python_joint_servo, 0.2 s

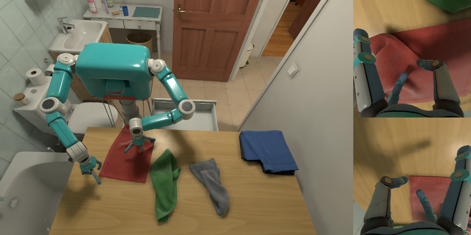R joints 84 16 -72 47 81 -79 -81, 599 -50 906, 12 5 -99, -61 79 -3, 30, tips 0 -22 123, 96 0 108, 0 22 123, -90 0 114. L joints 67 50 -69 111 -107 86 104, 431 180 885, 9 0 -100, 86 50 7, 30, tips 0 22 123, 95 0 109, 0 -22 123, -96 0 109. Torso joints 449. Base. Camera 883 376 1881, -57 2 -82, -3 100 4
right.servo_j([1.469, 0.275, -1.260, 0.817, 1.418, -1.371, -1.408])
right.gripper.move(0.030)
right.move_thumb(0.000, -0.022, 0.123)
right.move_index(0.096, 0.000, 0.108)
right.move_middle(0.000, 0.022, 0.123)
right.move_ring(-0.090, 0.000, 0.114)
left.servo_j([1.164, 0.866, -1.206, 1.934, -1.866, 1.497, 1.814])
left.gripper.move(0.030)
left.move_thumb(0.000, 0.022, 0.123)
left.move_index(0.095, 0.000, 0.109)
left.move_middle(0.000, -0.022, 0.123)
left.move_ring(-0.096, 0.000, 0.109)
torso.move(0.449)
base.move(0.000, 0.000, 0.000)

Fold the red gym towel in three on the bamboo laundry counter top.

right.move_ring(-0.094, 0.000, 0.110)
left.servo_j([1.175, 0.875, -1.188, 1.929, -1.843, 1.504, 1.818])
left.move_index(0.097, 0.000, 0.109)
